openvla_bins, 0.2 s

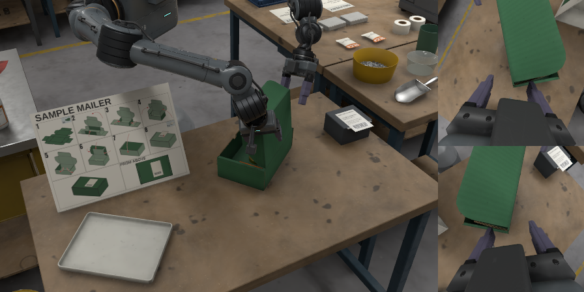R 130 -25 1338, 27 36 89, 96 -13 -23, 75. L 235 -152 1499, -22 97 14, -65 -25 72, 73. Base. Camera 1002, -2 -79 -61

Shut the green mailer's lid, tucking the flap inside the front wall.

116 127 136 122 132 119 157 116 128 135 125 135 123 158 128 128 128
